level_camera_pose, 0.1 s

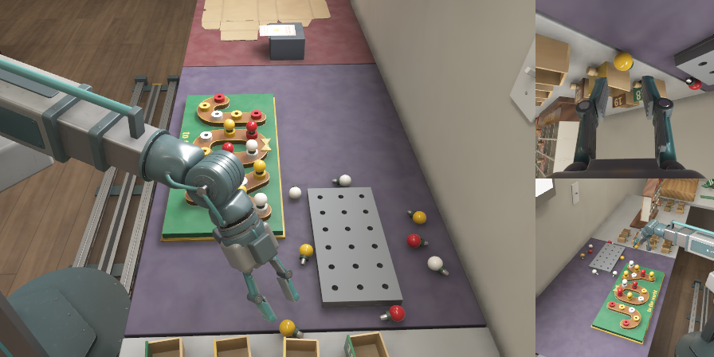R 17 631 379, 41 81 -41, 72 -2 69, 39. Base. Camera 1457, 0 69 73, 100 0 0
R504658345541581459572498569039 B500500500

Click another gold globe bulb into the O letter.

R505659344542580457571500571039
